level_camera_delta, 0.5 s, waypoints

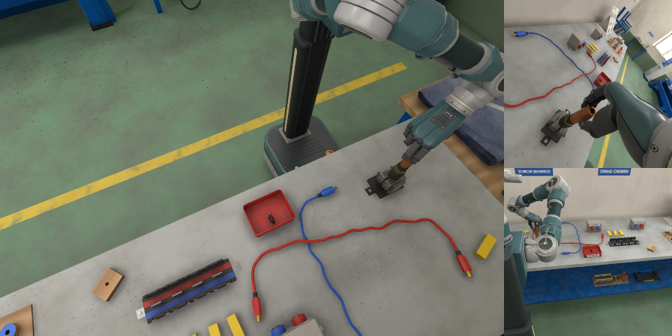R 393 597 339, -3 100 -1, -81 -2 -58, 18, tips 15 28 124, 25 61 125, 7 61 125, -10 43 56, -22 42 51. Base. Camera 1608, -3 89 46, 100 3 0

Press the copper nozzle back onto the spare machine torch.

R500505500500500500485t504528490i497486495m498486493r500499500l501499500 B500500500
